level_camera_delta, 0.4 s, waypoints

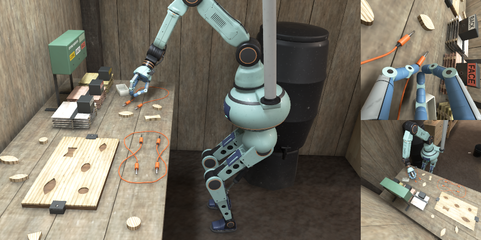R -211 667 1524, -40 65 -64, -91 -37 20, 7, tips 0 -13 144, 9 5 143, -9 5 143. Base. Camera 1529, 2 47 88, 100 -3 0

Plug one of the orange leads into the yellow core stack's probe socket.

R481524473501499501513t500495503i506504503m493504503
